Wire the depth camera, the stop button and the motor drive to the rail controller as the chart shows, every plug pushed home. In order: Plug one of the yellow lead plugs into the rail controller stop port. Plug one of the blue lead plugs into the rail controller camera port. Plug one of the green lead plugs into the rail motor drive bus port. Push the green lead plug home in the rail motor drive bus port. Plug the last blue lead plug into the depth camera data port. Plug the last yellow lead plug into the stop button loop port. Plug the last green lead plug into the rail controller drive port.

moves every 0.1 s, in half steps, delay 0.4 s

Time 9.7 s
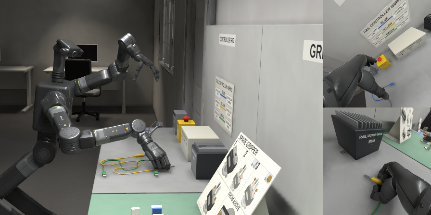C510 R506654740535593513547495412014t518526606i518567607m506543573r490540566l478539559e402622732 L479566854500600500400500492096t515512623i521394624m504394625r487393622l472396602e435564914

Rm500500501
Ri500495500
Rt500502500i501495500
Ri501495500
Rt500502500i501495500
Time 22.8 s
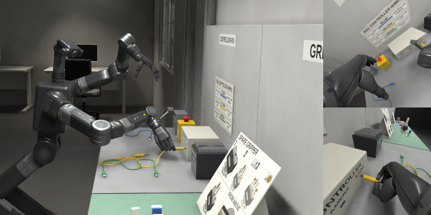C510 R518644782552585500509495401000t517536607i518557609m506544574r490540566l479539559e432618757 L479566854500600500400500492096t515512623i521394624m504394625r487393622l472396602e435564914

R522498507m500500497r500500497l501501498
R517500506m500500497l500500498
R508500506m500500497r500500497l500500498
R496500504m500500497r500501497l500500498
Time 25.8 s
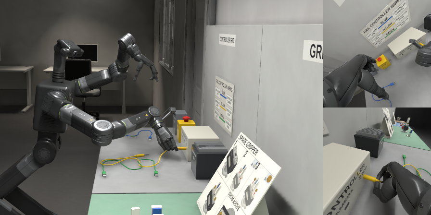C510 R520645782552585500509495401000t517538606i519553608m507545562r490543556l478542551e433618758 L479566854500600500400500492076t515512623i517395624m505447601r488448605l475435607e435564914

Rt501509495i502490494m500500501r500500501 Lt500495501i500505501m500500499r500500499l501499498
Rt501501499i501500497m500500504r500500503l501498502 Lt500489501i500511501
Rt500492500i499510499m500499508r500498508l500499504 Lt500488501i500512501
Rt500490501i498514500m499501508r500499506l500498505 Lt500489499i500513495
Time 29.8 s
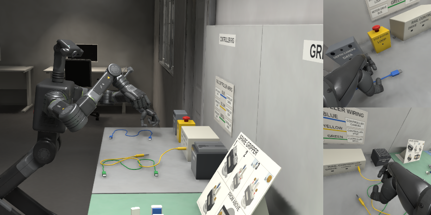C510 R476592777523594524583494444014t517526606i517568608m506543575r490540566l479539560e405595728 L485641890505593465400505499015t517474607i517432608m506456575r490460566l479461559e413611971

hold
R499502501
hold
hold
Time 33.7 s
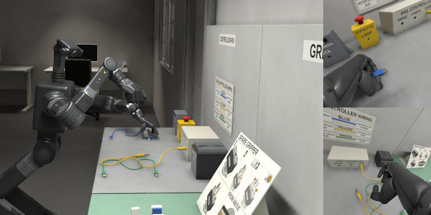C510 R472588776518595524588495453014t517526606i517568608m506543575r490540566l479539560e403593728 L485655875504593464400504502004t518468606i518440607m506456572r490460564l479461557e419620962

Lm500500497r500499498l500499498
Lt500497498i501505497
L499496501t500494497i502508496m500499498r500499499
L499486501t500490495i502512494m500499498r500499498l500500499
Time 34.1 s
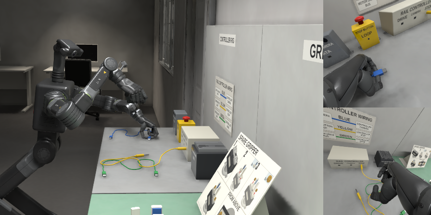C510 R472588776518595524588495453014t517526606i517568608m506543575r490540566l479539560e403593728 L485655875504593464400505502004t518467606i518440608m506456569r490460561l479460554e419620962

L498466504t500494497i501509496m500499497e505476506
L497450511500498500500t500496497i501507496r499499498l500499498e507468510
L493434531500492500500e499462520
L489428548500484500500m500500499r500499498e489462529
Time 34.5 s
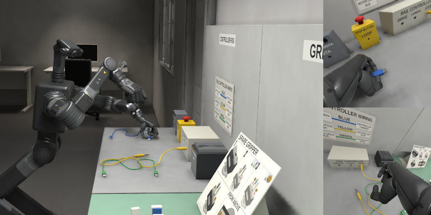C510 R472588776518595524588495453014t517526606i517568608m506543575r490540566l479539560e403593728 L485654875504593464400504501004t518467606i518441608m506455566r490459559l479459553e419619962

R497500503 L487430574500476500500r500499499e476460541
L483438591500470500500e464462549
L480450605500464500500
L480462608500462500500t500494497i502508496
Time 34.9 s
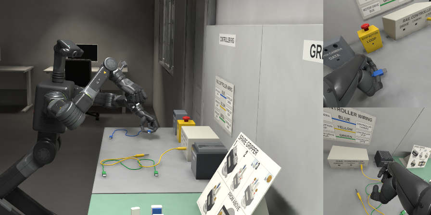C510 R472588776518595524588495453014t517526606i517568608m506543575r490540566l479539560e404593728 L484642880506593465400505496005t518467606i518440608m506455563r490458557l478458551e419613965

L480480608501462501500t500493496i502510495
L482494598501466501500t500491495i502511494
L485500579501474501500t500490494i502512493
L489502553500482500500t500494497i502509496r500499499
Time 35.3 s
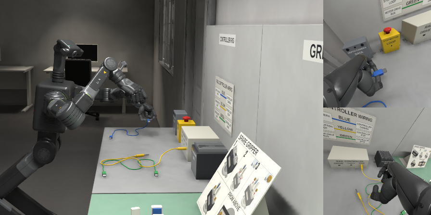C510 R472588776518595524588495453014t517526606i517568608m506543575r490540566l479539560e404593728 L481631899514593467404505474005t518467606i518440608m506455563r490457556l478458551e410607975

L495500527t500496497i502507496
hold
hold
hold
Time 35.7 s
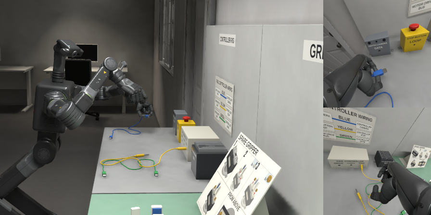C510 R472588776518595524588495453014t517526606i517568608m506543575r490540566l479539560e404593728 L478630914519593470410504457004t518467606i518441608m506455563r490457556l478458551e402606981

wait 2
B500497500
B500493499
B501487498
B501482496
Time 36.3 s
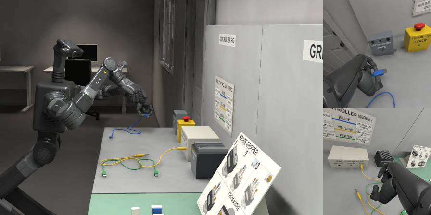C510 R472588776518595524588495453014t517526606i517568608m506543575r490540566l479539560e404593728 L478630915520593470411505456004t518467606i519440608m506455563r490457556l478458551e401606982

B501476496
B501471495
B502467494
B502462493
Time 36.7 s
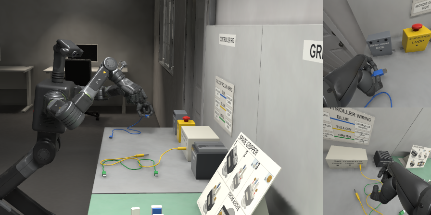C510 R472588772518595524588495453014t517526606i517568608m506543575r490540566l479539560e404593723 L479630911519593470410505456004t518467606i519440608m506455563r490457556l478458551e403606977

B502457493
B502453492
B502449491
B503445490
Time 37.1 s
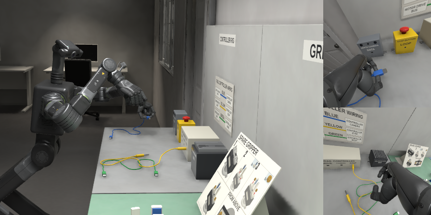C510 R473588757519595524587495451014t517526606i517568608m506543575r490540566l479539560e403593709 L482630895519593470410504458004t518467606i519440608m506455563r490457556l478458551e406606963

B503442490
B503438489
B503435489
B503433488
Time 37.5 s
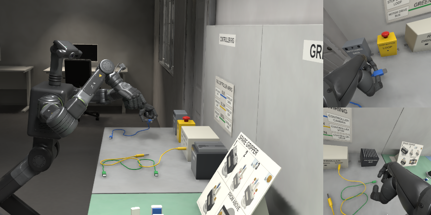C510 R473588733519595523586495449014t517526606i517568608m506543575r490540566l479539560e402593687 L485630871518593469409505460004t518467606i519440608m506455563r490457556l478458551e411606941

B503431488
B503430488
B503429488
B503427487
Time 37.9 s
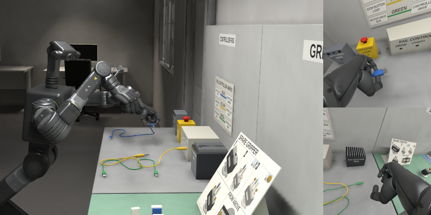C510 R472588703520595523584495446014t517526606i517568608m506543575r490540566l479539560e400593659 L489630841517593469407505463004t518467606i519440608m506455563r490457556l478458551e418606913

B503427487
B503427487
B503426487
B503428488
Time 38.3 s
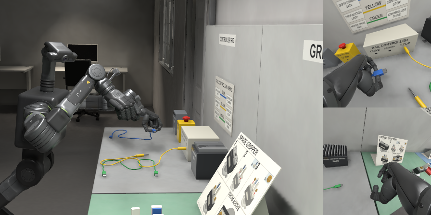C510 R470588669521595522582495443014t517526606i517568608m506543575r490540566l479539560e396593628 L492630807516593468406504466004t518467606i519440608m506455563r490457556l478458551e423606881

B503429488
B503431488
B503433488
B503435488
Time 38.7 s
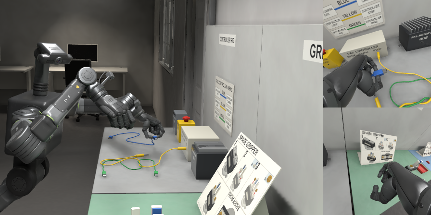C510 R467588635522595521580495440014t517526606i517568608m506543575r490540566l479539560e391593597 L494630771515593468405505470004t518467606i519440608m506455563r490457556l478458551e427606849

B503438489
B503440490
B503444491
B502448491
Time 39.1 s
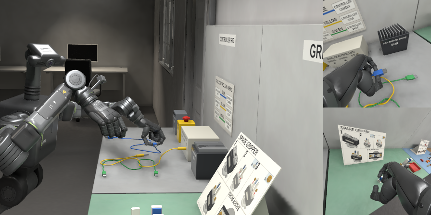C510 R462588603522595521578495438014t517526606i517568608m506543575r490540566l479539560e386593568 L494630739514593467404505473004t518467606i519440608m506455563r490457556l478458551e431606818

B502453491
B502456492
B502460493
B502465494
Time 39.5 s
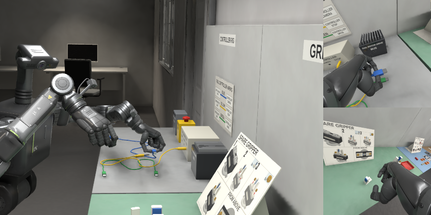C510 R458588577523595520576495435014t517526606i517568608m506543575r490540566l479539560e381593544 L494630711513594467403505476004t518467606i519440608m506455563r490457556l478458551e432606793

B502470495
L498502504 B501476496
B501481497
B500487497
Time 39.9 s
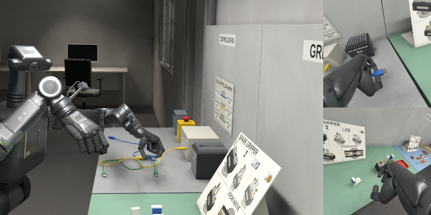C510 R454588558523595520575495434014t517526606i517568608m506543575r490540566l479539560e376593527 L493630692512593467403505478004t518467606i519440608m506455563r490457556l478458551e433606775

B500492498
hold
hold
hold
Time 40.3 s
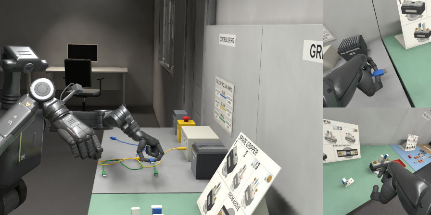C510 R452588549524595519574495433014t517526606i517568608m506543575r490540566l479539560e374593518 L492630682512593466402505479004t518467606i519440608m506455563r490457556l478458551e433606766

Lt501496498i500507497
hold
hold
hold
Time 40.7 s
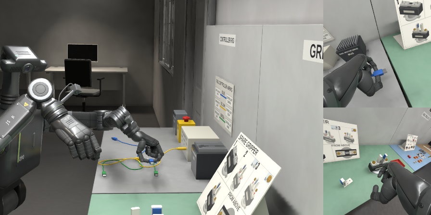C510 R452588548524595519574495433014t517526606i517568608m506543575r490540566l479539560e374593518 L492630682512593466402505479004t518467606i519440608m506455563r490457556l478458551e433606765

L499502514500496500500
L500502530500490500500
L502502555500482500500
L504502578500474500500
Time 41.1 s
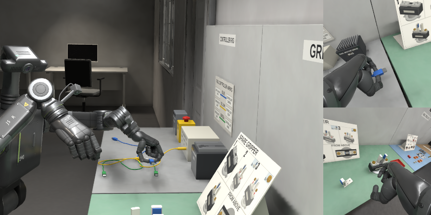C510 R452588548524595519574495433014t517526606i517568608m506543575r490540566l479539560e374593518 L492630682512593466402505479004t519467606i518441608m506455563r490457556l478458551e433606765

L506502601500466500500
L506502614501460499500
L508502618501458499500
L508502621501458501500
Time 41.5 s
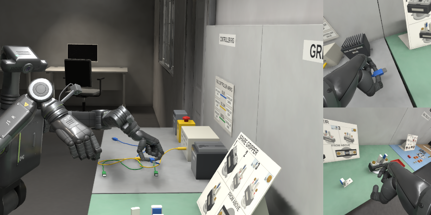C510 R452588548523595519574495433014t517526606i517568608m506543575r490540566l479539560e374593518 L493631690515593468405504469004t519467606i518441608m506455563r490457556l478458551e429605769

L508500621500458500500e450478535
L508502621500456500500e453480529
L509502622501456501500e459482524
L509500619501458501500
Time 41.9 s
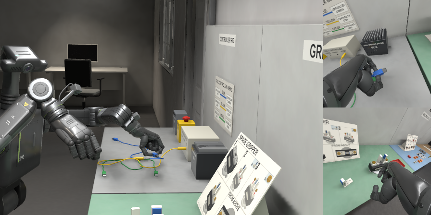C510 R452588548524595519574495433014t517526606i517568608m506543575r490540566l479539560e374593518 L495631713523593473417505445004t519467606i518441608m506455563r490457556l478458551e419603777

L509502619501458501500
L509502619501458499500
L509502619501458499500
L509502619500458500500
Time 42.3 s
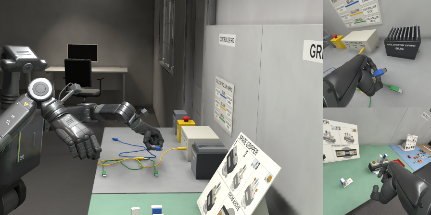C510 R452588548524595519574495433014t517526606i517568608m506543575r490540566l479539560e373593518 L496630736529594481436504423004t519467606i518441608m506455563r490457556l478458551e411600782

L509506616501458501500t499494496i501507496
L510514618501456501500t499495497i501506497
L510520618503458500500i501507497
L511526615500460500500t500493496i502509495
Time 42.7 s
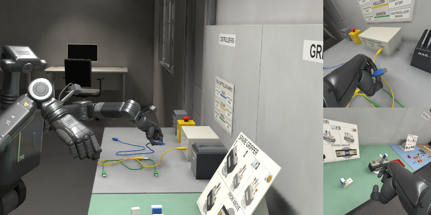C510 R452588548524595519574495433014t517526606i517568608m506543575r490540566l479539560e374593518 L498631760534594490459504409004t519467606i518441608m506455563r490457556l478458551e406598784

L511530609500460500500t500492495i502510494
L514534601500462500500t500490495i502511494e523506490
L523536582503470500500t501489494i503513493
L530534562503478500500t501488493i503514492
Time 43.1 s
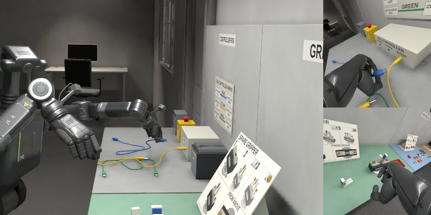C510 R452588548524595519574495433014t517526606i517568608m506543575r490540566l479539560e374593518 L501634783534594499486504401004t518467606i518441608m506455563r490457556l478458551e406599784

L532532535501488499500
L530526518501494499500
L522518507t501487493
L514510501t501491495i496510494
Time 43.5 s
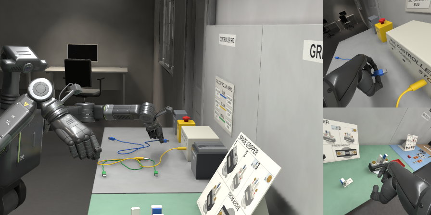C510 R452588549524595519574495433014t517526606i517568608m506543575r490540566l479539560e374593518 L505640800533594506507504400004t518467606i523441609m506455563r490457556l478458551e412601781

Lt501495497i495506496
L501500499
hold
Li501507497
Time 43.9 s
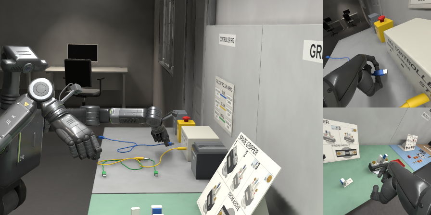C510 R452588549524595519574495433014t517526606i517568608m506543575r490540566l479539560e374593518 L509644803533594508510505401004t518467606i523441609m506455563r490457556l478458551e416603778

hold
hold
hold
hold
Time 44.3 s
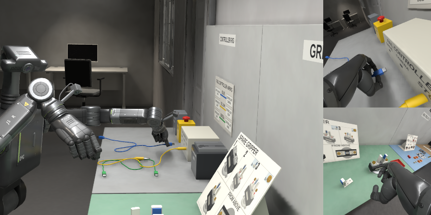C510 R452588549524595519574495433014t517526606i517568608m506543575r490540566l479539560e374593518 L510644803533594508510505401004t519467606i518440608m506455563r490457556l478458551e417603778

hold
L499500496
hold
hold
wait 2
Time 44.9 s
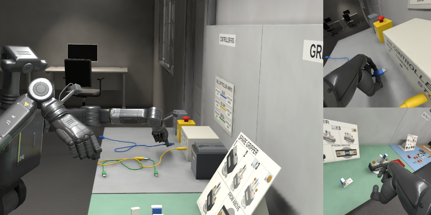C510 R452588549523595519574495433014t517526606i517568608m506543575r490540566l479539560e374593518 L510644803533594508510505401004t519467606i518440609m506455563r490457556l478458551e417603778

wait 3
L504500499
L514500498
L526500495500502500500
L533498494
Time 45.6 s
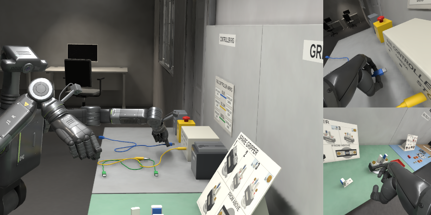C510 R452588549523595519574495433014t517526606i517568608m506543575r490540566l479539560e374593518 L510644803533594508510505401004t519467606i518441608m506455563r490457556l478458551e417603778

L534498496500502500500
L533498497
L527500500
L521500500
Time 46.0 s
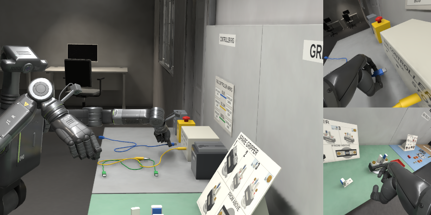C510 R452588549524595519574495433014t517526606i517568608m506543575r490540566l479539560e374593518 L514644802533594507509505401004t519467606i518441609m506455563r490457556l478458551e421604776

L517500501
L514500501
L510500502
L508500500
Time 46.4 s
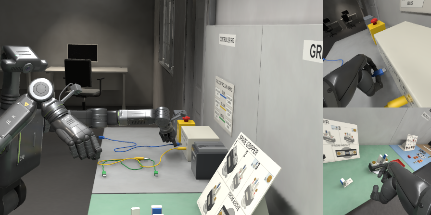C510 R452588548523595519574495433014t517526606i517568608m506543575r490540566l479539560e374593518 L520644802533594507508505400004t519467606i518441609m506455563r490457556l478458551e426605771

hold
Lt500494496i502508495
Lt500493496i502510495
Lt500491495i502511494
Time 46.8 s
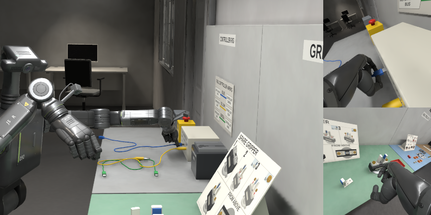C510 R452588548524595519574495433014t517526606i517568608m506543575r490540566l479539560e374593518 L522644802533594507509505400004t518467606i518440609m506455563r490457556l478458551e429605769

Lt500490494i502512493
L503500497t502484491i504517489
L507500496i504518488
L510502493t502482490i504520488
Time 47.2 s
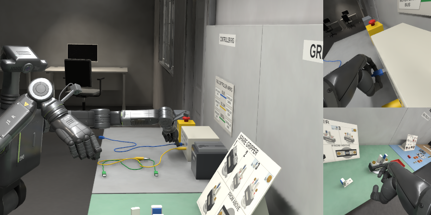C510 R452588549524595519574495433014t517526606i517568608m506543575r490540566l479539560e374593518 L522644803533594508509505400004t518467606i518440609m506455563r490457556l478458551e429605769

L513502493
L510502493500502500500
L509500495
hold
hold
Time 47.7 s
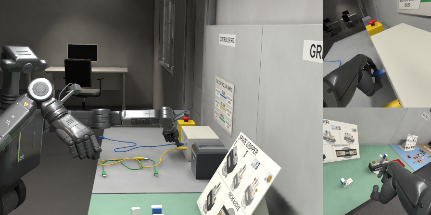C510 R452588549524595519574495433014t517526606i517568608m506543575r490540566l479539560e374593518 L523644803533594508509505401004t518467606i518441609m506455563r490457556l478458551e431605768

hold
hold
hold
L502500496t503484491i503518489
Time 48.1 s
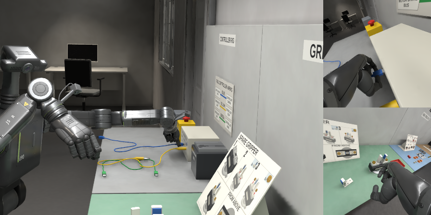C510 R452588549524595519574495433014t517526606i517568608m506543575r490540566l479539560e374593518 L524644803533594508509505401004t517467606i519441609m506455563r490457556l478458551e431605767

L500500497t501492497i501509496
Lt500501500i500500501
L500502497i500499500
L496504498500500494500t500502500i500498500
L489504497500500489500t500503500i500498499
L479504498501500480500t500504500i500497499
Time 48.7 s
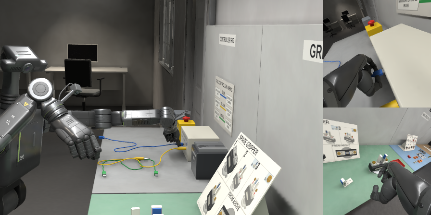C510 R452588549524595519574495433014t517526606i517568608m506543575r490540566l479539560e374593518 L524643803533594507508505400004t517467606i518441609m506455563r490457556l478458551e431605768

L473504497501498475500t500504500i499494498m500501505r500502504l500502504
L473504497502498476500t500502500m500501506l500501503
L480504496502500482500t501501500i500498499m500500506r500502507l501502506
Lt501500500m500500506r500501504l500501503
